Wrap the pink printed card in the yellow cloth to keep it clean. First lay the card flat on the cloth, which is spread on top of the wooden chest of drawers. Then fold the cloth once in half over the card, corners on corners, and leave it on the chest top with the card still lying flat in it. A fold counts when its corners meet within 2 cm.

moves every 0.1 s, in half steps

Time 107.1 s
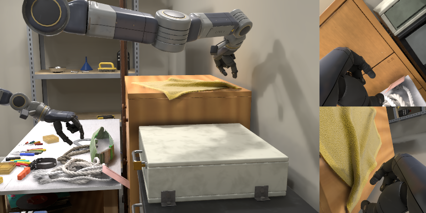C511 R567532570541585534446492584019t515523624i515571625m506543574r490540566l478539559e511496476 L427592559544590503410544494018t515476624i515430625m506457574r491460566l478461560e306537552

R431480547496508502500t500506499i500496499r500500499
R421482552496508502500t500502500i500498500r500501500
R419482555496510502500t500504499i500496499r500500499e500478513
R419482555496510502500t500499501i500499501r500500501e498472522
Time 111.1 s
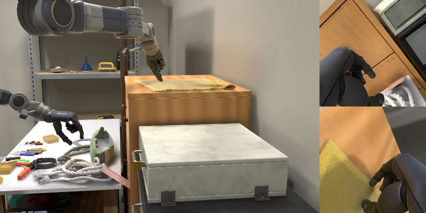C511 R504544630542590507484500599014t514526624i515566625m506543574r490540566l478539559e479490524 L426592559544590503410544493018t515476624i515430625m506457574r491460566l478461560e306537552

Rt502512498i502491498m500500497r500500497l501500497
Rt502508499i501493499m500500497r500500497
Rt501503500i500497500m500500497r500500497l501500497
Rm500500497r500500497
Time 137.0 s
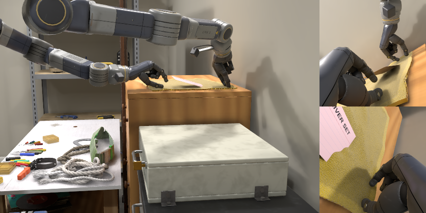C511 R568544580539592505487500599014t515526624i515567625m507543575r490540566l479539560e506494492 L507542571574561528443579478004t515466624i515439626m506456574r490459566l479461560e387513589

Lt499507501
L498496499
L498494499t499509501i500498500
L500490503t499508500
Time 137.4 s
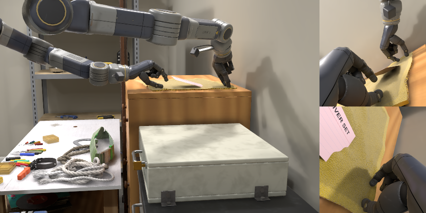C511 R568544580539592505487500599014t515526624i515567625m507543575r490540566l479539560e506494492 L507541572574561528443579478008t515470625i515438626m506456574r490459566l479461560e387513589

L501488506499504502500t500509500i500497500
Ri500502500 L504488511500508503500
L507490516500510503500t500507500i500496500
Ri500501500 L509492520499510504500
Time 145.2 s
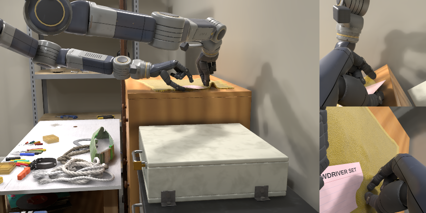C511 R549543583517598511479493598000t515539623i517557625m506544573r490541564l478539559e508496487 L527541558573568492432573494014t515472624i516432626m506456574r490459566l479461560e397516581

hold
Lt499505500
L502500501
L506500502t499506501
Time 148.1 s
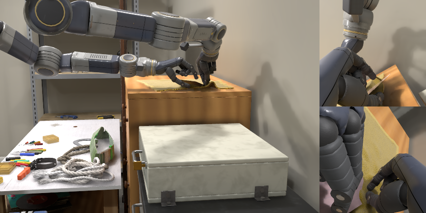C511 R549543583517598511479492598000t513541623i517557625m506544573r490541564l478539559e508496487 L533539566574567493433574493015t515474624i515432626m506456574r490459566l479461560e400522575

L493500505502494494500t501489497i502511497m500500497
L493500505t500491498i501508498m500500497r500500497l501500497
L495498503501498498500t500494499i500505499m500500497r500500497l501499497
Lm500500497
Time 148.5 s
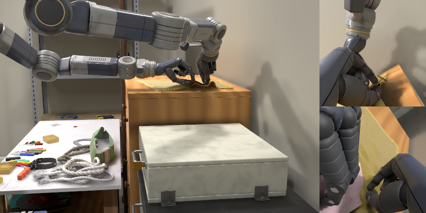C511 R549543583517598511479492598000t513541623i517557625m506544573r490541564l478539559e508496487 L532539567577564497436576492000t516463622i516444623m507456570r491460562l479461556e399526572

Lt499508503i499492503m500501504r500500504l500500502
Lt499506502i499493502l499501505
Lt500499500i500500501m500500503r499500503l500500503
Lt500494499i500506499m500500497r499500497l500499498
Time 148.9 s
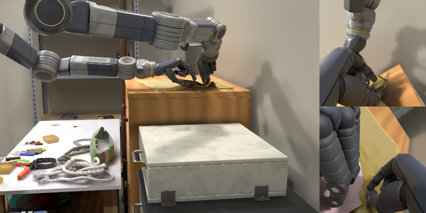C511 R549543583517598511479492598000t513541623i517557625m506544573r490541564l478539559e508496487 L532539567577564497436576492006t515468624i516438625m507457573r491460565l479461559e399526572

Lt500491498i501509498r500500497l501500497
Lt500491497i501509497m500500497r500500497l501500498
R497508497 Lt500494498i501506498m500500497r500500497l501499498
Lm500500497l500500498
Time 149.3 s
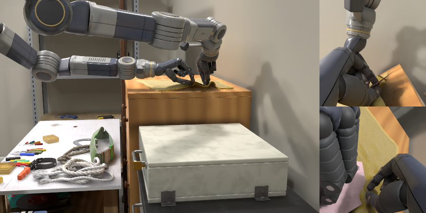C511 R549543583517598511479492598000t513541623i517557625m506544573r490541564l478539559e508496487 L532539567577564498436576492000t516460622i516446624m507457569r490460561l479460555e398527572

Lm500500497r500500497l500500498
Lt500499500i500501500m500500497r500499497l500500498
Lt500501501i500499501m500499498r500499498
Lm500499500r500498500l500499500
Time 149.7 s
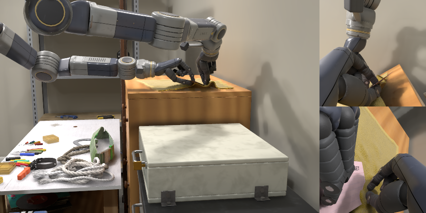C511 R549543583517598511479492598000t513541623i517557625m506544573r490541564l478539559e508496487 L532539567577564497436576492000t516461623i516445624m507456565r490459558l479460553e398527572

Lt500499500i500501500
Lt500497499i500502499
Li500503499
hold
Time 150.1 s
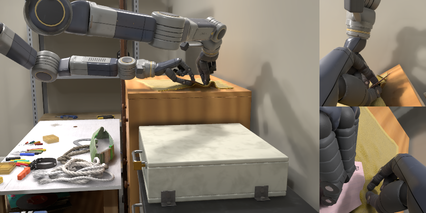C511 R549543583517598511479492598000t513541623i517557625m506544573r490541564l478539559e508496487 L532539567577564497436576492000t516461623i516445624m507456566r490458559l478459553e398527572

Lt500497500
hold
Lt499498500
Lm500500501
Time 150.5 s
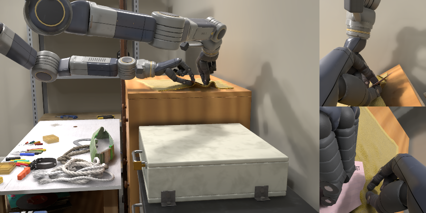C511 R549543583517598511479492598000t513541623i517557625m506544573r490541564l478539559e508496487 L532539567577564497436576492000t516461624i516445625m507456566r490458559l478459553e398527572

Lt500498499
hold
hold
R497504497 Lt500497499i501503499
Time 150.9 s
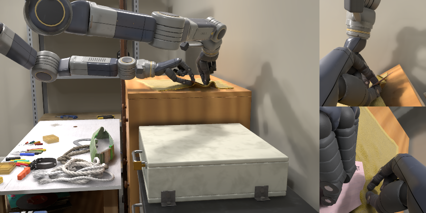C511 R549543583517598511479492598000t513541623i517557625m506544573r490541564l478539559e508496487 L532539567577564497436576492000t516461623i516445625m507456567r490458559l478459553e398527572

R497498497 Lm500500499
R500494503498500499500
R504490508501500496500 Li500503499
R504492514502500494500 L496496499
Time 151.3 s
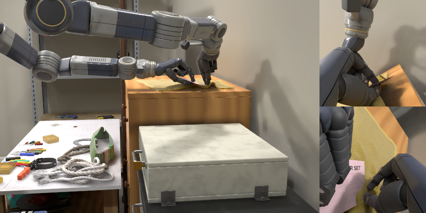C511 R550542585519598511479493598000t515537624i517557625m506544573r490541564l478539559e507495488 L532539567577564497436576492000t516460623i517446624m507456566r490458559l478459553e399526573

R504496517501500493500 Lr500500499
R503504513
R501510506503500497500
R497510500501500498500
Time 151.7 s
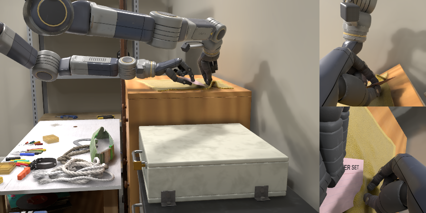C511 R552543587522597512479493597000t515536624i517557625m506544573r490541564l478539559e506495492 L532539567577564497436576492000t515460623i517446624m507456566r490458558l478459553e399526573

R497508497t500495500i499505500m500500502r500500502l500500501
Rt500494500e495498506 Ll500500499
Rt500492501
R498506499t500492502i499503501
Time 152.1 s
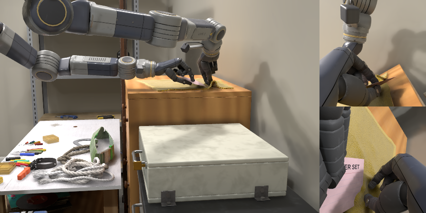C511 R552543587522597512479493597003t515535623i516561625m506544574r490541566l478539560e506495492 L532539567577564497436576492000t515460623i517446624m507456566r490458558l478459553e399526572

Rt500492502
Rt501492502
R497498497
Rt501492502
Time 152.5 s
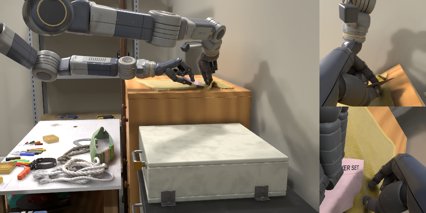C511 R552543588522597512479493597008t515530624i515563626m506544575r490541566l478539560e506495493 L532539567577564497436576492000t515460623i517446624m507456566r490458558l478459552e399526572

hold
hold
R497502497
Rt501497500
R496502499t501498500
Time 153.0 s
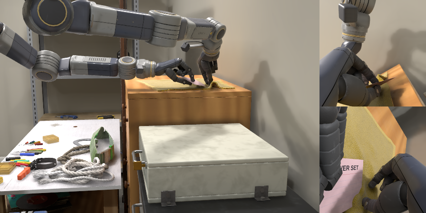C511 R552543588522597512479493597010t515528625i515563626m506544575r490541566l478539560e506494493 L532539567577564497436576492000t515460623i517446624m507456566r490458558l478459552e399526573

R495502503501500498500t501499500
R494502508501500496500
R493504512501500496500t501501500
R494506511t501502500
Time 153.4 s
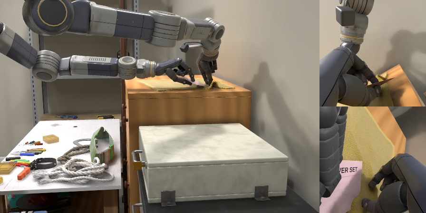C511 R552543589524596512479493597011t515527625i515563626m506544575r490541566l478539560e505495494 L532539567577564497436576492000t515460623i517446624m507456566r490458558l478459552e399526573

R495508506t501503500
R494510501t502504500
R494510501t502505500
hold
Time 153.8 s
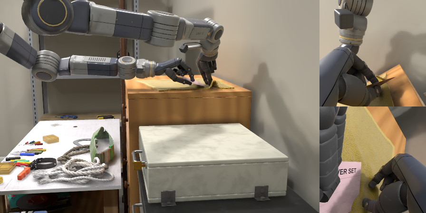C511 R551543590525596512479493597010t514528625i515563626m506544575r490541566l478539560e505495495 L532539567577564497436576492000t515460623i517446624m507456566r490458558l478459552e399526572

Rt503505499
Rt503505499
R494510501
R494510501t504503499
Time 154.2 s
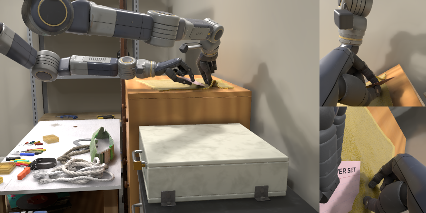C511 R552543590525596512479493597007t514531624i515563626m506544575r490541566l478539560e505495495 L532539567577564497436576492000t515460623i517446624m507456566r490458558l478459552e399526572

hold
hold
Rt504502500
R494508501500500500500
Ri500499500
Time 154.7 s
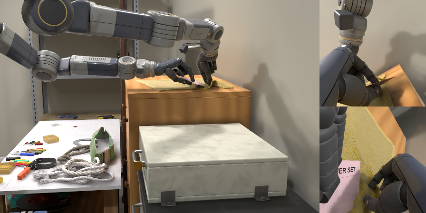C511 R552543590525596512479493598006t514532624i515563626m506544575r490541566l478539560e505495495 L532539567577564497436576492000t515460623i517446624m507456566r490458558l478459552e399526572

L496498499
Rt505501501 L494498498
L492496494
L491494492
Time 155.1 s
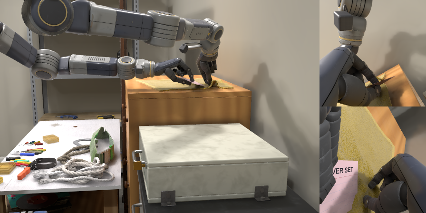C511 R552543590525596512479493598006t515532624i515562626m506544574r490541566l478539560e505495495 L532539566577564498436576492000t515460623i517446624m507456566r490458558l478459552e398525574

L490494490
Rt505500500 L489496491
L489496491
L489494491
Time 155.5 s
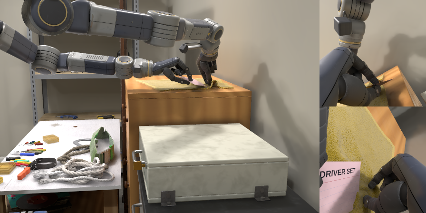C511 R552543590525596512479493598006t515532624i515562626m506544574r490541566l478539560e505495495 L530538564577564497436576492000t515460623i517446624m507456566r490458558l478459552e397521577

L489494491
L490496490
L490496490
Rt505499500 L489498491
